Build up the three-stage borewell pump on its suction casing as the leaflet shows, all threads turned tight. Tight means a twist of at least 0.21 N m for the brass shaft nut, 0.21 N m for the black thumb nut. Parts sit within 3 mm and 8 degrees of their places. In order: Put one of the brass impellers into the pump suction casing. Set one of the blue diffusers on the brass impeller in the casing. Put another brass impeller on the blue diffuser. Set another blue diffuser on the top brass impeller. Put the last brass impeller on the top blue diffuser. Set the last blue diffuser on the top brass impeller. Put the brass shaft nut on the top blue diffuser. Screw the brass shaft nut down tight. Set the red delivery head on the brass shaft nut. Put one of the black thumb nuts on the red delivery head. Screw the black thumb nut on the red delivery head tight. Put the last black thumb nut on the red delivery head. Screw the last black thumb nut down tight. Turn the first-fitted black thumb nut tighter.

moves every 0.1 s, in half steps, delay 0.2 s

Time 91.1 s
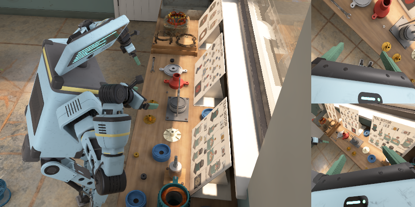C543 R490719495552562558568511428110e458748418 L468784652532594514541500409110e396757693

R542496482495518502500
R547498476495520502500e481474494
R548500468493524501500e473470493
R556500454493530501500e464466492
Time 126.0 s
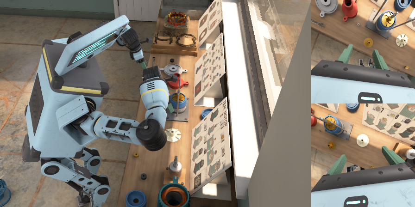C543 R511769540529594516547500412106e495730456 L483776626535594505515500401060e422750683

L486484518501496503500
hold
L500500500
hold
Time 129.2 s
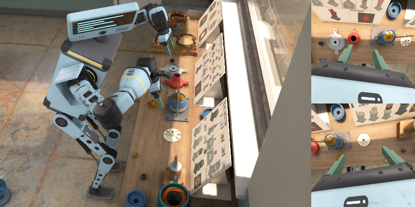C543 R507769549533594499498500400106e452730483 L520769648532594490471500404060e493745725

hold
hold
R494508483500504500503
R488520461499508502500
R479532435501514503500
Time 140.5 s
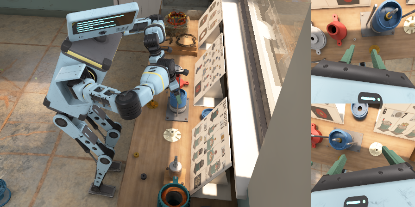C543 R524782567528596508528500404107e471732499 L506796629526596488459500409050e500758712

R436514457500524496500 L456580443502512505500
R455512473501516498500 L461576447500510504500
R477508488500508500500e483496489 L469560459501508503500
L479540472501506503500
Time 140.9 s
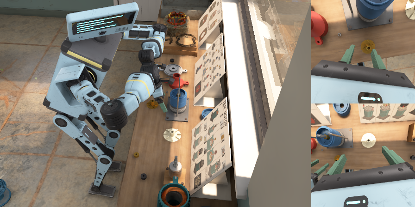C543 R509783555534594502506500400107e457733486 L497814617522597488451500413050e504768700

L488520487
hold
hold
hold
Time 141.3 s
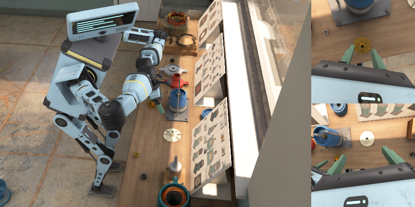C543 R507784554534594501504500400107e455733484 L493821612520597488448500415050e504774693

L502518501
L504536500
L504548502501500498500
L502548501
L500544500
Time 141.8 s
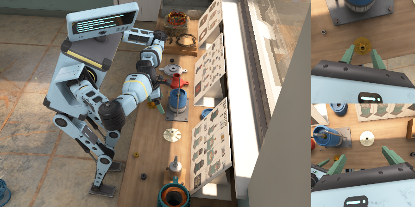C543 R507784554534594501504500400107e455733484 L493826612520597488448500415050e503776693

L500536500
L500522500
hold
hold
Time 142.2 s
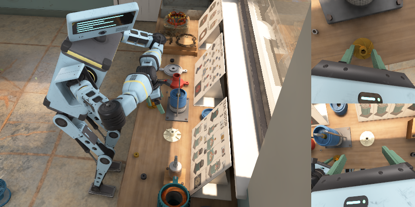C543 R507784554534594501504500400107e455733484 L493835612521597488448500415050e501781694

hold
L500500500500500500460
L500500500500500500460
L500500500500500500460
L500500500500500500468
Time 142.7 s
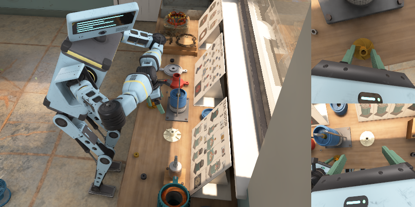C543 R507784555534594501504500400107e455733484 L493835612521597488448500415039e501782694

hold
hold
L500490500e504490500
L500474500500496500500e509482499
L503448499500492500500e511474494
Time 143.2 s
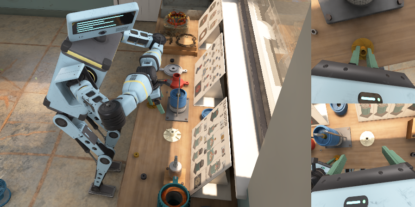C543 R507784554534594502504500400107e455733484 L493835612521597487448500415020e501782694

L503422499500488500500e515464491
L512408496500486500500e518454488
R500502500 L525406493499484502500e517450485
L539410488499482502500e516450483
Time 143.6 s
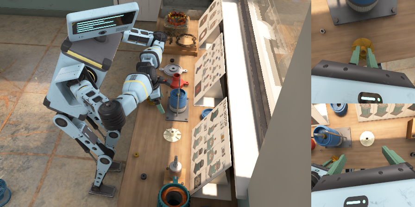C543 R507784555534594501504500400107e455733484 L494825612522597488453500412020e503776693

L551416486500482500500
L559422483500484500500e513436484
L564424481500486500500e511424483
L568428480500484500500e508436481
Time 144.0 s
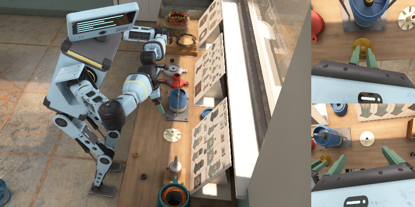C543 R507784554534594501504500400107e455733484 L502806610522597491464500407020e507765689

L572434482498482499500
L577452480499482497500
L583482477501484498500
L568510480500486500500
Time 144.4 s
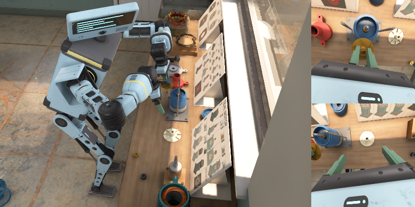C543 R507784554534594501504500400107e455733484 L516790606523597494476500403020e508752685

L541524489500490500500
L517524496499494497500
hold
L498504499
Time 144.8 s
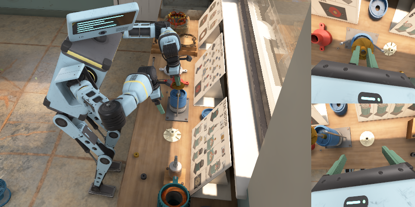C543 R508784554534594501504500400107e455733484 L530790602523597497486500401020e509751679

hold
hold
hold
L501508503502498501500
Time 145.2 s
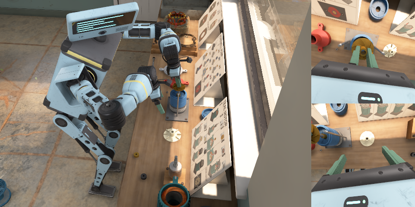C543 R507784555534594501504500400107e455733484 L531792602524597496487499401020e509752679

L503516503
L502522501502498501500
L500522500
L500524500
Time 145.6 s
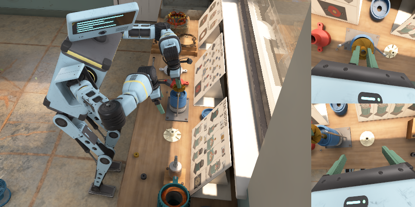C543 R507784554534594502504500400107e455733484 L531794602524597497488500401020e509753679

L500524500
L500528500
L500530500
L499526502
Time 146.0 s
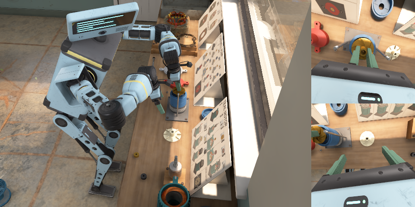C543 R507784555534594501504500400107e455733484 L531799602524597498489501401020e509756679

L499518502
L500508500
hold
hold
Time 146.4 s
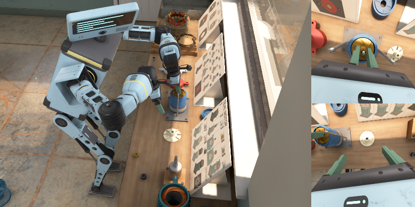C543 R507784554534594502504500400107e455733484 L531804602524597498488500401020e508759680

R500500500500500500503 L500502500500500500523
hold
L500500500
L500496500
L500492500
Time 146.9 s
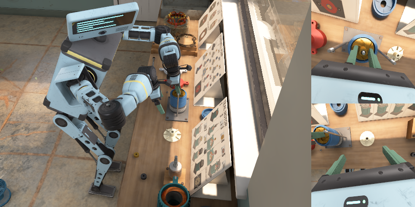C543 R507784555534594501504500400110e455733484 L531805602524597498489500401038e508759680

L500486500
L500460500
L500434504501498498500
L499420523500496496500
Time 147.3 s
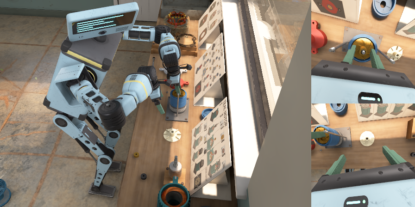C543 R507784555534594501504500400110e455733484 L531803602524597498489500401043e508758680

R504500502 L495422550500496496500
R519500508 L491448581500496496500
R539498516500498500500 L491478602
R567498527499496497500 L491494613499498497500
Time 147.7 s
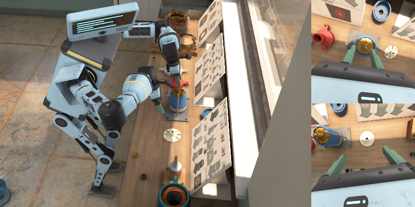C543 R508784554534594502504500400110e455733484 L531787607527596498491501400043e508750684

R587498535499494497500 L489498612500496496500e466500609
R597500537499494497500 L487500611e459498606
R599502538502494496500 L487500611501498498500
R601512539502494496500e553506560 L489500612502496496500
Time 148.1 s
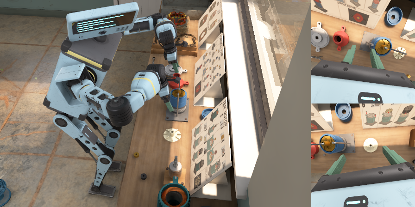C543 R521784560534594502506500400110e464733491 L528784630530595498493500400043e503750706

R601518539500494496500 L489498612500496496500
R597530537500494496500 L490500610
R591542537500492496500 L489500606501498498500
R588552534500492496500 L490498582501496498500
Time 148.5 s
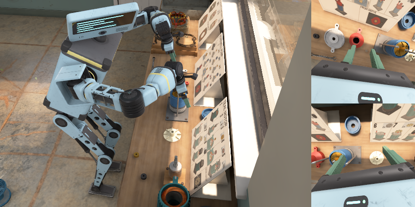C543 R542785568536593504511500401110e476734505 L526784654533595498495500400043e490751728

R582562531502494496500 L493498555501498498500
R577572529502494496500 L498500527
R569578526500494496500 L501500509
R562584523500494496500
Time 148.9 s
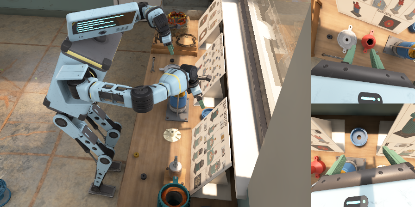C543 R561796576537593506516500401110e485742519 L524784672534594499497500400043e476751742

R553584519500494494500 L500500500
R539566516
R524544510501498498500
R513522505501498498500
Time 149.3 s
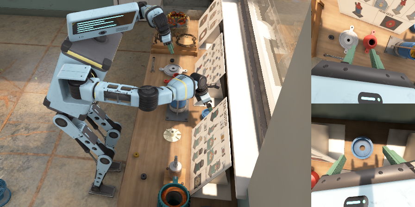C543 R575813581539592508521500402110e490754534 L524784673534594499497500400043e475751743

hold
hold
R501500498
R500504500
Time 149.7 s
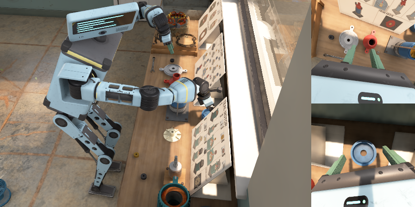C543 R578819582540591509522500403110e491759539 L524784673534594499497500400043e475751743

R499518502
R500534506
R500544506
R498546504
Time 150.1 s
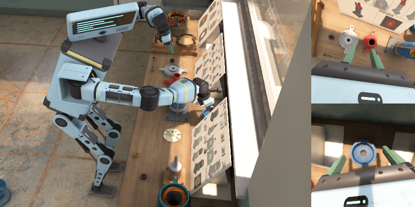C543 R578821582540591509522500402110e491759539 L524784673534594499497500400043e475751743

R500542500
R498536499
R500522500
hold
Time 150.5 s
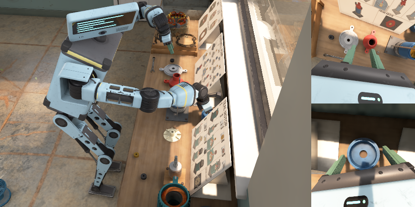C543 R578830583540591509522500402110e490765542 L524784673534594499497500400043e475751743

hold
hold
R500500500500500500460
R500500500500500500460
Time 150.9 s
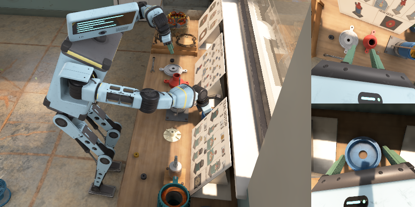C543 R578833583540591509522500402110e490767543 L524784673534594499497500400043e475751743

R500500500500500500460
R501500498500500500490
R500490500500498500490
R500472500500494500490
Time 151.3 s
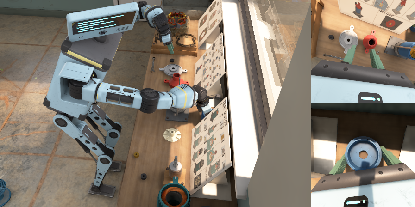C543 R578833583540591509522500402096e490767543 L524784673534594499497500400043e475751743

R494442504501490498500
R480416511501484498500
R466402514500480500500
R458400518502480501500e494438450
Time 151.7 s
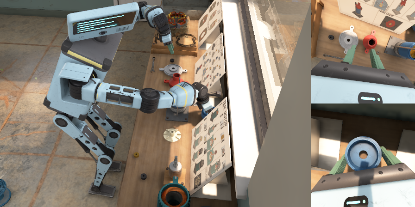C543 R577826584539591511528500404096e490764540 L524784673534594499497500400043e475751743

R450404521502480501500
R443412524500480500500
R437414526500480500500
R430420528500478500500
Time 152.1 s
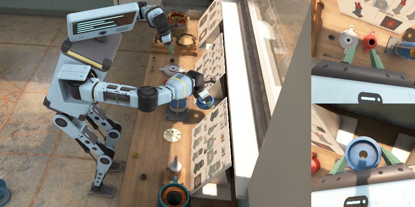C543 R567806588537591517542500409096e489751529 L524784673534594499497500400043e475752743

R425426530503478499500
R420432532502480501500
R417436533500480500500
R415438534500478500500e486464481
